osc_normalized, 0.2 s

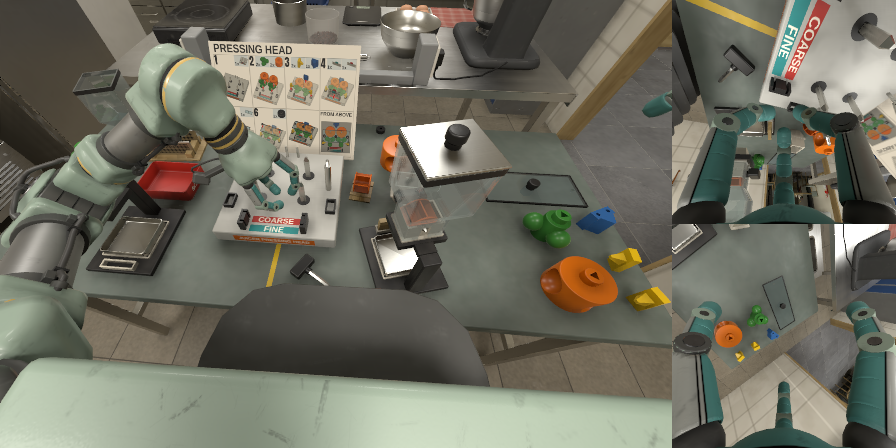R 409 -377 449, 53 -12 -84, 51 -74 43, 142, tips 0 -82 147, 71 41 147, -71 41 147. L 436 130 169, 11 -31 -94, 67 73 -16, 24, tips 0 20 147, 17 -10 147, -18 -10 147. Base. Head 3 55. Camera 105 -3 560, 56 4 -83, 6 -100 -1

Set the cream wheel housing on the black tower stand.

[-0.018, 0.004, 0.007, 0.000, 0.000, 0.000, -1.00, 0.000, 0.000, 0.000, 0.000, 0.000, 0.000, 0.000, 0.000, 0.000, -0.014, 0.004, 0.006, -0.001, -0.004, 0.000, 0.65, 0.000, 0.000, 0.000, 0.000, 0.000, 0.000, 0.000, 0.000, 0.000, 0.051, -0.054, -0.042, 0.000, 0.000]
